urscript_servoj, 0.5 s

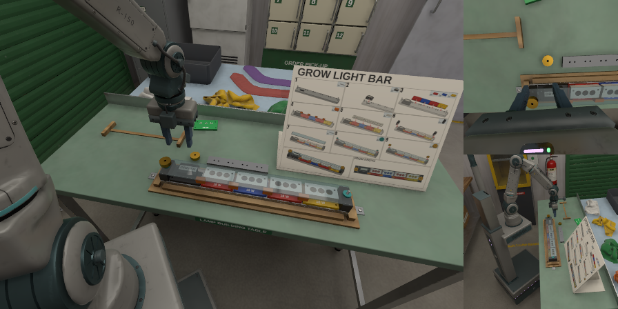R joints 12 14 -34 127 13 42 -18, 334 -255 108, 0 1 -100, -60 -80 -1, 48. Torso joints 497. Base. Camera -132 -162 509, 62 -35 -71, -48 -88 1
servoj([0.2139, 0.2512, -0.6001, 2.2140, 0.2189, 0.7363, -0.3159])
rq_move(144)
set_torso([0.497])
set_base([0.000, 0.000, 0.0000])

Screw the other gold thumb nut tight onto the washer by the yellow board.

servoj([0.3887, 0.2691, -0.4324, 2.1639, 0.1809, 0.7429, -1.0777])
set_base([0.000, 0.000, -0.0002])
